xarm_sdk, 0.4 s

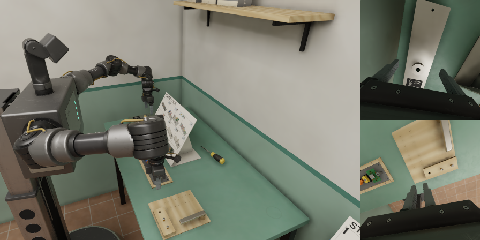R 446 -199 143, 0 1 -100, 5 -100 -1, 18. L 506 648 80, 1 0 -100, 24 -97 0, 104. Base. Camera 358 -974 874, 20 85 -48, 97 -23 1
right.set_servo_cartesian([446.3, -199.1, 142.6, -179.7, -0.1, 2.7])
right.set_gripper_position(137)
left.set_servo_cartesian([506.0, 647.6, 80.4, 180.0, -0.3, 13.9])
left.set_gripper_position(803)
base.move(0.0, 0.0, 0.0)

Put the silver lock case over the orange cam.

right.set_servo_cartesian([446.4, -199.1, 142.5, -179.7, -0.1, 2.7])
left.set_servo_cartesian([505.2, 648.0, 39.8, 179.7, 0.0, 13.4])
base.move(-0.2, 0.0, 0.0)
